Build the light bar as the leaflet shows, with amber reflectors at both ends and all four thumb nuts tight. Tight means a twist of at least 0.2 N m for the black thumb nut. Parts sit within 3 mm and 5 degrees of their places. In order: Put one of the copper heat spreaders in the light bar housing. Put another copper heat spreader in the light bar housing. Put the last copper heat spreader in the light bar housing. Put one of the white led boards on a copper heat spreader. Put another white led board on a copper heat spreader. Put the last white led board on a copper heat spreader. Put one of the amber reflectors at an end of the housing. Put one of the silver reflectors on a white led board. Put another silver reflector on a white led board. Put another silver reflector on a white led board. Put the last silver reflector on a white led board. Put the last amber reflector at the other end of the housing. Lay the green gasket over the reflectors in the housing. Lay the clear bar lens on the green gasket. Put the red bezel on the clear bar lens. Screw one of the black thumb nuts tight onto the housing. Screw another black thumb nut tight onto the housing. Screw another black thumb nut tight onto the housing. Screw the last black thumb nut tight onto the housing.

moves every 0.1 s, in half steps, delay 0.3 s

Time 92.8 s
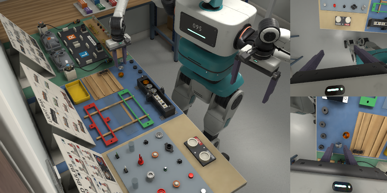C546 R460764569500600500414500449042e477675639 L593694444500600500432500573128e659661434

R500504500500500500484
hold
hold
hold
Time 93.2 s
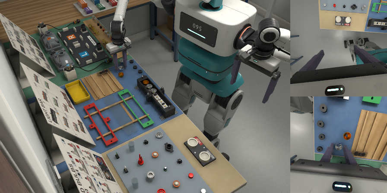C546 R460767569500600500414500449042e476675639 L593694444500600500432500573128e659661434

hold
hold
R500494500
R500470500500500500495
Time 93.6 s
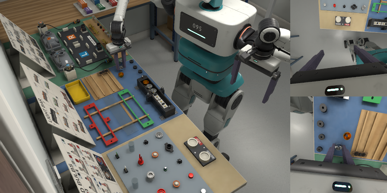C546 R460768569500600500414500449030e476675639 L593694444500600500432500573128e659661434

R504446496
R521432474
R541432448
R557446426
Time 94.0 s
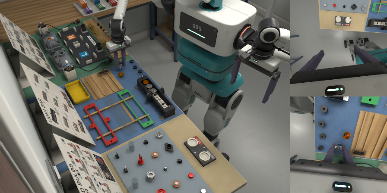C546 R460761569500600500414499449030e477674640 L593694444500600500432500573128e659661434

R567462413e431526419
R573472406e427524399
R573476406e433528380
R575480406e442526367
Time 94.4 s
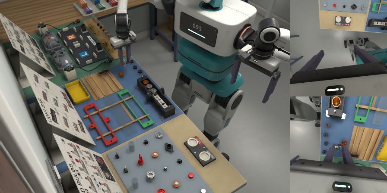C546 R471749554500600500414500449030e468679629 L593694444500600500432500573128e659661434

R575480406e455520358
R573482406e471514352
R573486404e485508353
R575496404e501506353
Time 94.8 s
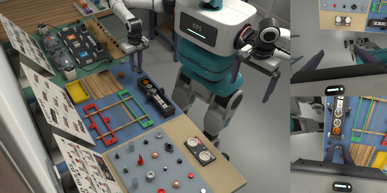C546 R487744534499600501414500449030e454684600 L593694444500600500432500573128e659661435

R573508406
R560532421
R546552441
R527554465
